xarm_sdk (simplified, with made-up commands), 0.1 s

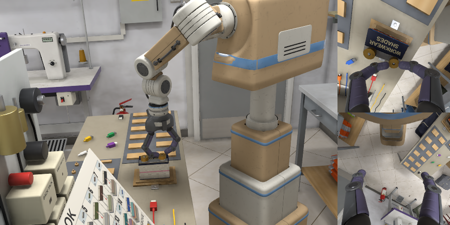R 283 30 527, 0 0 -100, 0 100 0, 126, tips 0 -74 146, 0 74 147. L -15 518 88, 0 0 -100, -17 -99 0, 19, tips 0 18 130, 0 -17 131. Base. Camera -804 1058 623, 75 -55 -38, -61 -79 -6
right.set_servo_cartesian([283.0, 30.2, 527.4, -179.9, -0.2, -180.0])
right.set_gripper_position(850)
right.move_thumb(0.0, -74.4, 146.1)
right.move_index(0.0, 73.6, 146.7)
left.set_servo_cartesian([-14.8, 517.6, 87.5, 180.0, 0.1, -9.8])
left.set_gripper_position(126)
left.move_thumb(0.0, 18.1, 129.7)
left.move_index(0.0, -17.3, 130.7)
base.move(0.0, 0.0, 0.0)

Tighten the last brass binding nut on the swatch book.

right.set_servo_cartesian([283.0, 30.4, 527.3, -179.9, -0.2, -180.0])
left.set_servo_cartesian([-14.3, 517.5, 87.0, 180.2, -0.3, -26.3])
left.set_gripper_position(23)
left.move_thumb(0.0, 16.1, 127.7)
left.move_index(0.0, -9.4, 126.9)
